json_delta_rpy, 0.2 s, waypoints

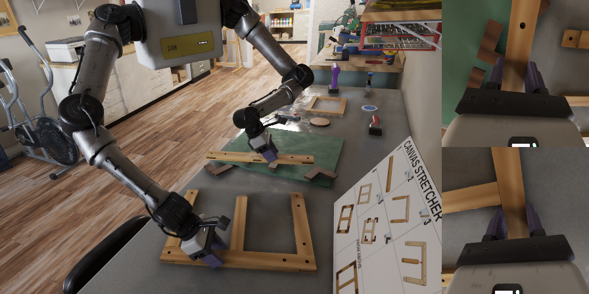R 602 -229 24, 35 43 -83, 77 -64 0, 39. L 386 144 84, 37 38 -85, 72 -70 0, 39. Camera 1041 -433 615, -76 42 -49, 52 85 -8

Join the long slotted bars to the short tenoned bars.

{"right": {"position": {"x": 0.1, "y": -0.2, "z": 0.1}, "rotation": {"roll": 0.1, "pitch": -0.1, "yaw": 0.0}, "grip": 0.00}, "left": {"position": {"x": 23.5, "y": -53.5, "z": 0.6}, "rotation": {"roll": -0.3, "pitch": 0.0, "yaw": 2.4}, "grip": 0.00}}
